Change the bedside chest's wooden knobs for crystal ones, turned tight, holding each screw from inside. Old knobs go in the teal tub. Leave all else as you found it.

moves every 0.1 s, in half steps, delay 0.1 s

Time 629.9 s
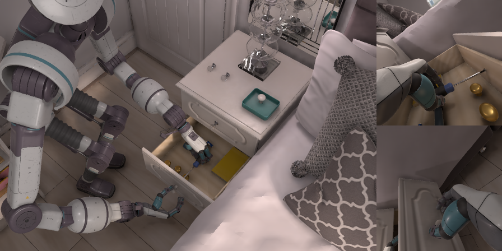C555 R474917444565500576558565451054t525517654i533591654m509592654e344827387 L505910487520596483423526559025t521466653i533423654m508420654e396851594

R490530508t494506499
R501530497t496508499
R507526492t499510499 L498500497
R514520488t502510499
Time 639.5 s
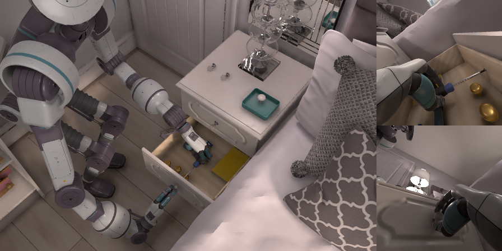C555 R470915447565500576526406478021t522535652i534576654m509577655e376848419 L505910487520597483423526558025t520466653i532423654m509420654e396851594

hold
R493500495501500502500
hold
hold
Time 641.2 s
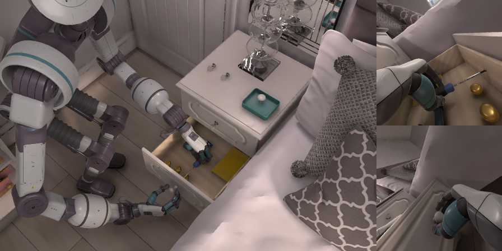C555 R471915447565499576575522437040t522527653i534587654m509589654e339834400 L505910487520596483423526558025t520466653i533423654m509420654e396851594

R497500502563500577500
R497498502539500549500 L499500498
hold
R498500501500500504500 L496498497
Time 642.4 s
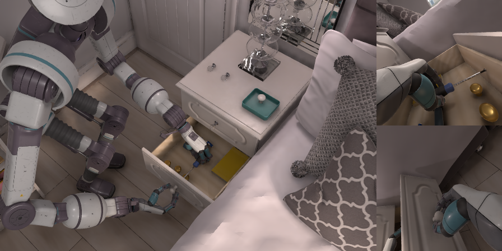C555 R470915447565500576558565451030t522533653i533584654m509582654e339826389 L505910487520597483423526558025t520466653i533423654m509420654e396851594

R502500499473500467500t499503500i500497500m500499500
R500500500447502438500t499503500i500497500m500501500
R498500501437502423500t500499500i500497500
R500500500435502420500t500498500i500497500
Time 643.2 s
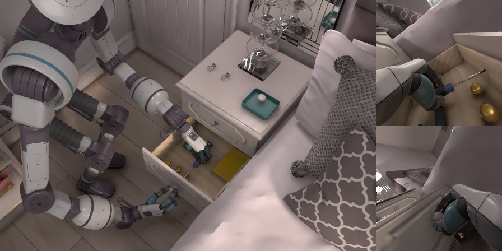C555 R470915447565501576565447445023t522537653i533579654m508580654e353844414 L505910487520597483423526558025t520466653i533423654m509420654e396851594

R503500501435498420500t504536486i498482494m499483493
R502498499439498424500
R501498497462498452500t504535486
R500496496486498483500
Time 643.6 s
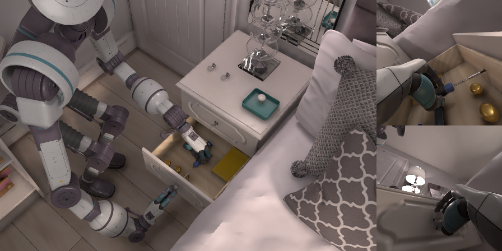C555 R470915447565500576528407477021t522537653i535578654m508579654e374848419 L505910487520597483423526558025t520466653i533423654m509420654e396851594

R497496495
R496496493
R496498493
hold
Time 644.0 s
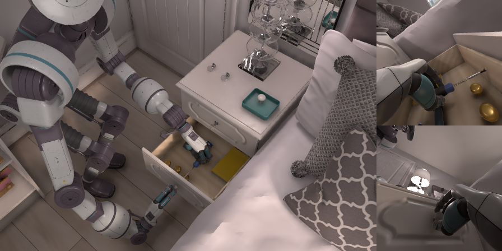C555 R470915447565501576527406478021t522537653i535577654m507579654e375848419 L505910487520597483423526558025t520466653i533423654m509420654e396851594

L499498498
hold
L498498497
R495498491
R494498490
hold
Lt506461485
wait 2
R497496495t501519495i498492498m501492497
R501496497t499500500i500499500m500499500
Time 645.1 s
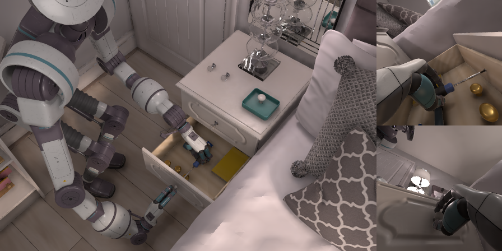C555 R470915447565501576527406478021t522537653i535577654m507579654e375848419 L505910487520597483423526558025t521466653i533423654m509420654e396851594

R502498499t500499500i500501500m500501500
R503498501505500504500
R503500501528500530500i500501500m500501500
R500500500552500560500t500501500i500501500m500502500 L498500497
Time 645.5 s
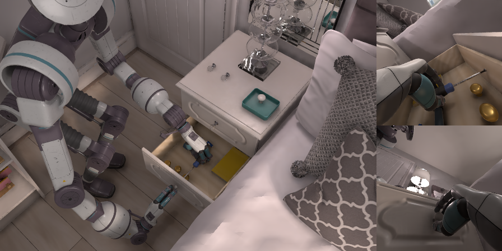C555 R470915447565500576535411471026t522533653i535579654m508580654e372848419 L505910487520597483423526558025t521466653i533423654m509420654e396851594

R497498499565500576500t500497499i500505500m500505500e380478468
R499498498568502581500t500493499i499509500m500508500
R499500498568502581500t500493499i499507500m501505500
R497500499567502579500t500497500
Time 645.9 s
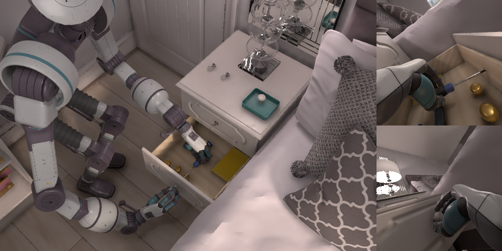C555 R471915447564500577572466440039t522528653i534587654m508588654e349842411 L505910487520596483423526558025t521466653i533423654m509420654e396851594

R497498499565502580500
R497498502566502582500
R498500501566500582500
R498500501561500576500t500501500
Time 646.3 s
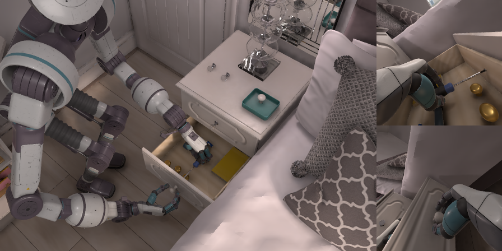C555 R470915447565499576572533439040t522527653i534587654m509588654e338831396 L505910487520596483423526558025t521466653i533423654m509420654e396851594

R498498501538500548500
R498498501512500518500
hold
hold
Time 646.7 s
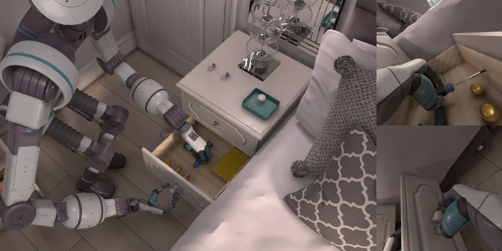C555 R470915447565500576558565451039t522528653i534587654m509588654e338827390 L505910487520597483423526558025t521466653i533423654m509420654e396851594

hold
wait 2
R502500499
hold
hold
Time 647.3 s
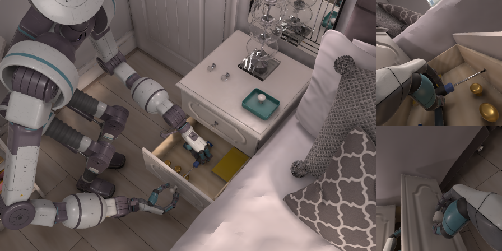C555 R470915447565500576558564450039t522528653i534587654m509588654e338827390 L505910487520597483423526558025t521466653i533423654m509420654e396851594

hold
R500500500501500502500t500502500i500497500m501497500
Rt500504500i500496500m501496500
Ri500496500m500496500
Rt500503500i500496500m500496500
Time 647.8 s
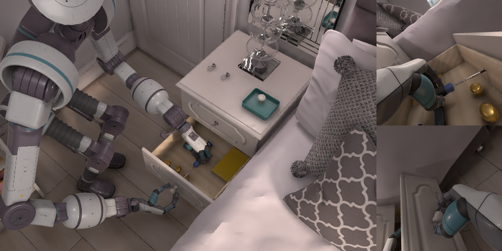C555 R470915447565500576558565450032t522531653i534584654m509584654e338827390 L505910487520597483423526558025t521466653i533423654m509420654e396851594

Rt500503500i500496500m500496500
R500500500496500493500i500496500m500496500
R500500500472500465500t499503500i500496500m500501500
R500500500447500438500t499503500i499500500m500501500
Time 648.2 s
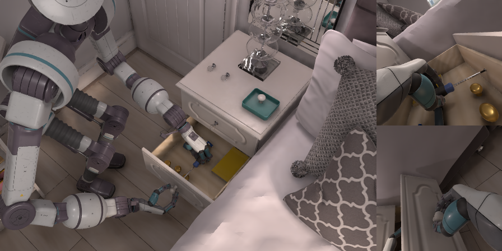C555 R471915447565500576561560448027t522533653i534580654m509581654e338829393 L505910487520597483423526558025t521467653i533423654m509420654e396851594

R499502498435500424500t501511498i499495499m499494498
R499502498433500421500t503525492i498488496m499486495
R500502500434502418500t504536486i498482494m499482493
R500502500434500418500m499485493
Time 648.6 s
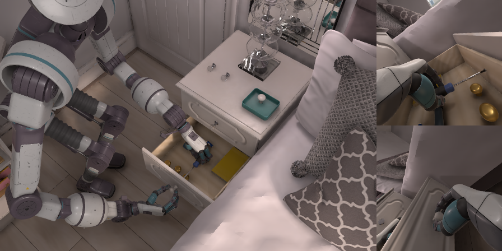C555 R471915447564501576576492436023t522536653i534578654m509579654e343840409 L505910487520597483423526558025t521467653i533423654m509420654e396851594

R499500498435500420500t503536486i497482494m499483493
R501500497435500420500
R501500497435498420500
R501500497438498425500
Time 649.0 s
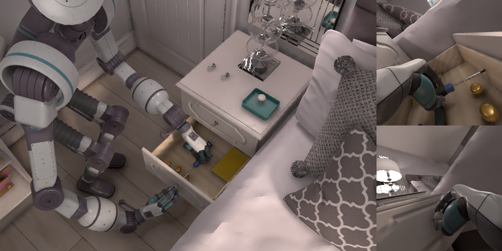C555 R470915447565501576545419462021t522536653i534578654m508578654e365848418 L505910487520597483423526558025t521467653i533423654m509420654e396851594

R500500496461498451500
R499498494 L498498497
R496498493
R495498491
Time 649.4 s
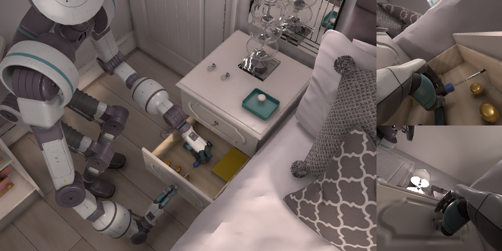C555 R470915447565500576526406477021t522536653i534577654m508578654e376849420 L505910487520597483423526558025t521467653i533423654m509420654e396851594

hold
hold
R497498495t501519495i499491497m500492497
R500498496t500501500i500499500m500499500
R501498497t500499500i500501500m500501500
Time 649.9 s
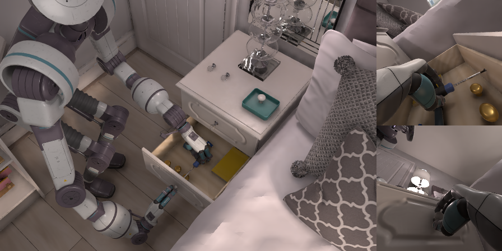C555 R470915447565500576526406477022t522535653i534578654m508578654e376849419 L505910487520597483423526558025t521467653i533423654m509420654e396851594

R502498499503500505500
R500500500527500533500t500500499i500501500m500501500
R500500500553500562500i500501500m500501500
R497500499565500576500t500497500i500506500m500505500e382480472
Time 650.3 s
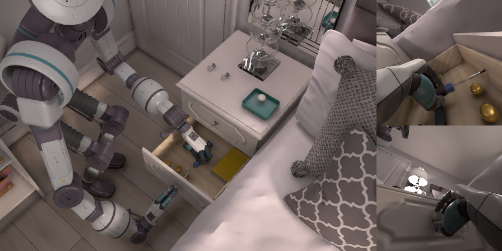C555 R471915447564500577541415466027t522533653i534579655m508580654e365848418 L505910487520597483423526558025t521467653i533423654m509420654e396851594

R498498497567502579500t500494500i499509500m500508500
R499500498567502579500t499494500i500507500m501507500 L499500498
R498500501566502582500t499497500i500503500m501503500
R498500501566502582500t499500500 L498498497
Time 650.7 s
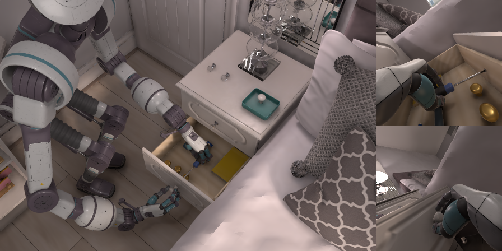C555 R471915447564499577574475438040t522527653i534588655m509588654e344840408 L505910487520597483423526558025t521467653i533423654m509420654e396851594

R496500500565502580500t500501500 L498498497
R497500502565500580500
R498498501562500575500
R498498501539500549500
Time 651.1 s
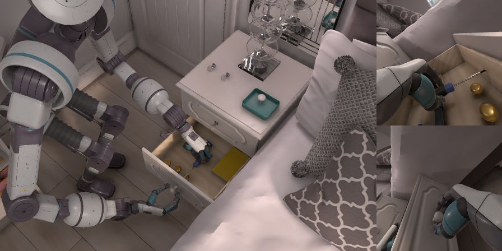C555 R471915447565499576567549444040t521528653i534588655m509588654e338829392 L505910487520596483423526558025t521467653i533423654m509420654e396851594

hold
hold
hold
R502500499500500500500i500498500m500499500
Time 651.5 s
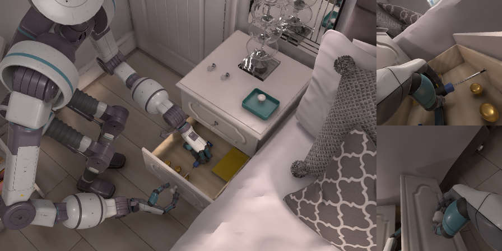C555 R470915447565500576558565451040t521528653i534588655m509588654e338827390 L505910487520597483423526558025t521467653i533423654m509420654e396851594

R502500499501500502500t500504500i500495500m500496500
Ri500495500m500496500
Ri500495500m500496500
R500500500499500498500t500503500i500495500m500496500
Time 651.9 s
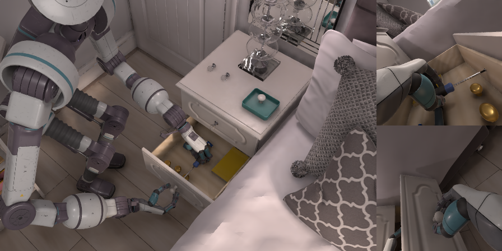C555 R470915447565500576558565451031t521531653i534582655m509583654e338827390 L505910487520597483423526558025t521467653i533423654m509420654e396851594

R500500500493500492500t500503500i500495500m500496500
R500500500472500465500t500503500i500495500m500496500
R500500500447500438500t500503500i500500499m500495500
R498500501435502424500t500505499i499497499m500498499
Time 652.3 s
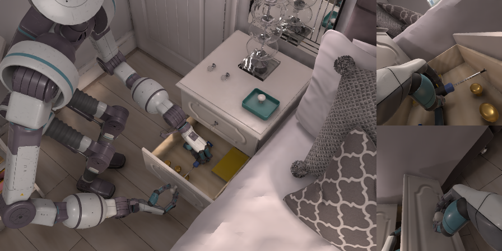C555 R471915447564500576568547443026t522533653i534578655m509580655e337832397 L505910487520597483423526558025t521467653i533423654m509420654e396851594

R498500501435502420500t502520495i498490497m499492496
R498502501435500420500t503533489i498483495m499486493
R500502500435500420500t504535486i497481493m499483492
R500502500435500420500t503536486i497481493m499483492
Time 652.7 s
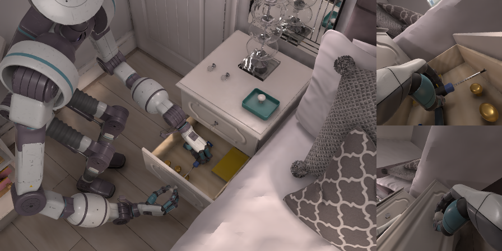C555 R470915447565501576574473438022t522536653i534577654m508579654e347843412 L505910487520597483423526558025t521467653i533423654m509420654e396851594

R503500501435500420500i497480493
R503500501435498420500t503534487m500482493
R501500502438498425500
R501500497461498451500
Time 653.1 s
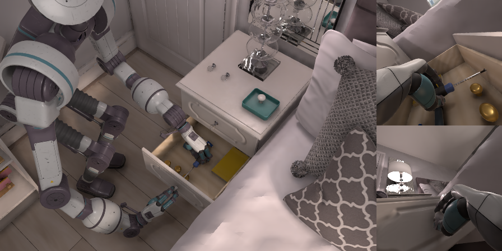C555 R470915447566501575539414467021t521537653i535576654m509579654e370848419 L505910487520597483423526558025t521467653i533423654m509420654e396851594

R498498497
R497498495
R497500495500498500500
hold
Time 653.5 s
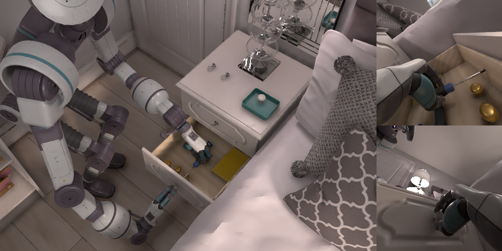C555 R470915446565500576526406477021t521537653i535576654m509579654e375849419 L505910487520597483423526558025t521467653i533423654m509420654e396851594

hold
Rt505535486
hold
R498498497501500502500
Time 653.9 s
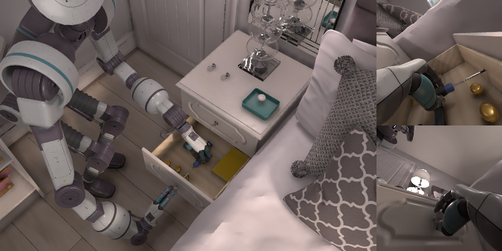C555 R470915446565500576526406478021t522537653i535576654m509579654e375849419 L505910487520597483423526558025t521467653i533423654m509420654e396851594

R489494483508500510500
R481488469515500519500
R478480464519502526500
R483468466521504530500
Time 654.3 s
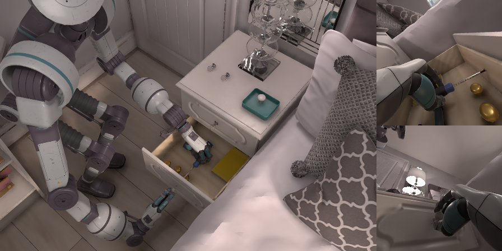C555 R467912441565501576537412469021t522537653i535576654m509579654e365846414 L505910487520597483423526558025t521467653i533423654m509420654e396851594

R495454475518506533500e398464449
R506442485515510535500e396454445
R510438490512512534500e401450450
R510436490512512534500e409450456
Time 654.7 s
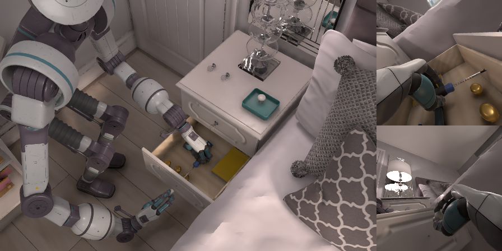C555 R467902437568509573556428458021t522537653i535576654m509579654e344837403 L505910487520596483423526558025t521467653i533423654m509420654e396851594

R510434490512510534500e418450463
R511434491512510534500e425450468
R513436490512512534500
R513436490512512534500
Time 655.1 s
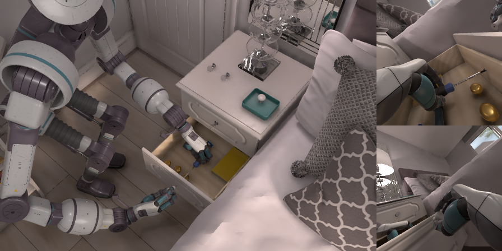C555 R470889435569521570568449448021t522537653i535576654m509579654e329827396 L505910487520596483423526558025t521467653i533423654m509420654e396851594

R514434492511510537500
R518430495510510535500
R529424502508510535500
R542418513503510535500
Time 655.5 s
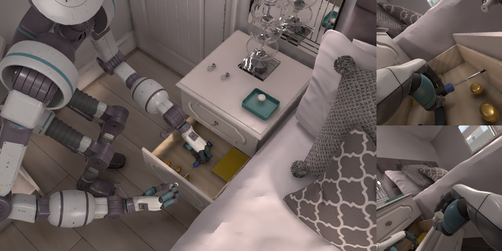C555 R476873434566535567575476439021t522537653i535576654m509579654e318821396 L505910487520596483423526558025t521467653i533423654m509420654e396851594

R556414526497508531500
R563416536492506527500
R569420542489504522500e545580610
R572424543487504518500e572578593
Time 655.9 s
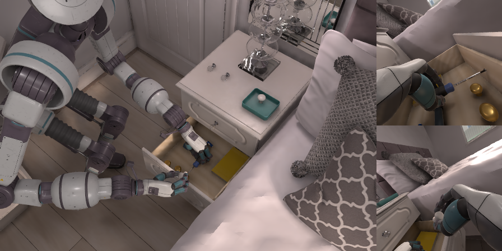C555 R488858441560549563577486437021t522537653i535576654m509579654e320834416 L505910487520596483423526558025t521467653i533423654m509420654e396851594

R574426543486504517500e594572578
R575428545486502517500e611564564
R575428548486502517500e628554550 Li499516495
R575428548485502518500e640544539
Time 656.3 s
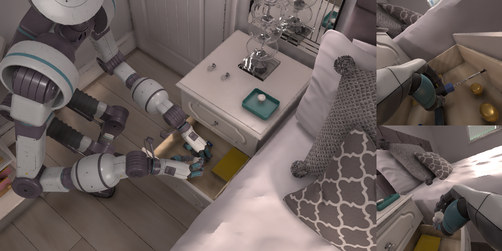C555 R504843450555562556577490437021t522537653i535576654m509579654e343848430 L505910487520597483423526558025t521466653i533423654m509420654e396851594

R575426548486502519500t506535486i495480493m499482492
R576426547487502518500
R575428548486500517500
R575428548485500518500
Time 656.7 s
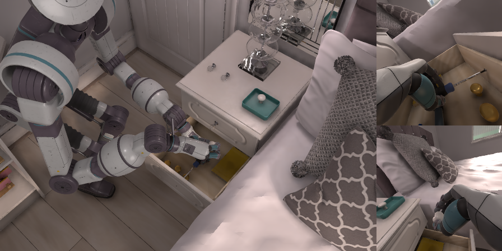C555 R521826461546575548577494436021t523537653i535577655m509579654e377853437 L505910487520597483423526558025t521466653i534423655m509420654e396851594

R576428547486502519500
R576428547487502518500
R577432551486500517500
R578438558485500518500e655446519
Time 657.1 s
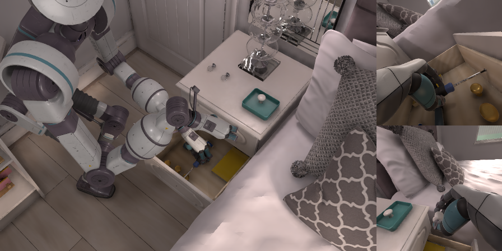C555 R537812471535585540577498436021t523537653i535577655m509578654e412847443 L505910487520597483423526558025t521466653i534423655m509420654e396851594

R581454567485502518500e646432487
R580472574485502515500e636420457
R578494578487500514500e619416450
R572510581486498512500e606414460
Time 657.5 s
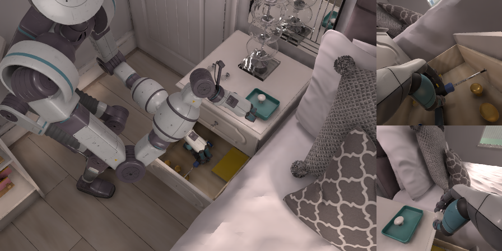C555 R552807485527591531576500435021t523537653i535577655m509578654e442831437 L505910487520597483423526558025t521466653i534423655m509420654e396851594

R567522579488500511500e595414470
R561528573491500509500e582422482
R545536553496500505500e549452498
R527538533499498503500
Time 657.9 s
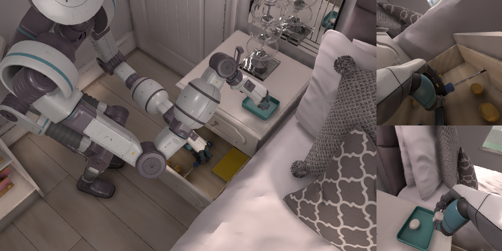C555 R565813499520595523576499435021t523537653i535577655m509578654e459815434 L505910487520597483423526558025t521466653i534423655m509420654e396851594

R511528517
Rt503535486i496479492
R498502501
hold
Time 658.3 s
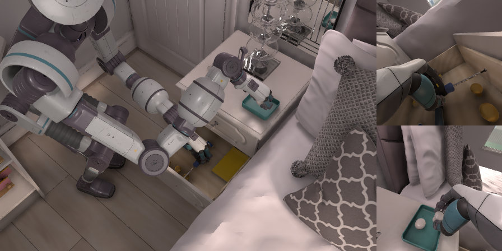C555 R566816501520595523576500435021t523537653i535577655m509579654e459816435 L505910487520597483423526558025t521466653i534423655m509420654e396851594

L499500498
hold
R500508500
R502520499 L498498497
R502528499
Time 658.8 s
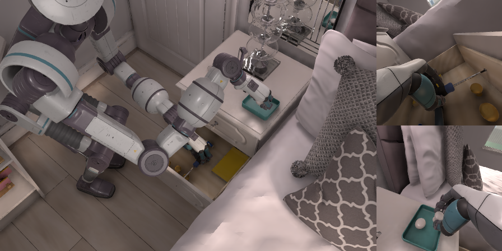C555 R566818501520595524576500435021t523537653i535577655m509579654e458817435 L505910487520597483423526558025t521467653i534423655m509420654e396851594

R500530500
R500524500 Lt506461484i497516494
hold
hold
